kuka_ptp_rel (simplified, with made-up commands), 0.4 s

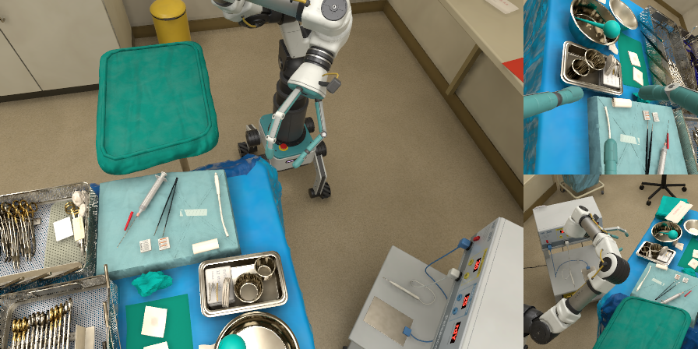R joints -29 141 55 104 -104 91 -11, 639 -313 251, 57 -56 -60, -54 -81 24, 69, tips 0 -40 200, 36 20 200, -35 20 200. Torso joints 257. Camera 1046 -493 859, -51 18 -84, 30 95 2

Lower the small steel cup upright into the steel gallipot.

PTP_REL {A1 -6.29, A2 -2.29, A3 -1.46, A4 -7.19, A5 -1.69, A6 -9.98, A7 -13.75}
GRIP(66.2)
SET_thumb({thumb_x 0.0, thumb_y -1.7, thumb_z 0.3})
SET_index({index_x -1.1, index_y -0.5, index_z -0.2})
SET_middle({middle_x 1.1, middle_y -0.5, middle_z -0.2})
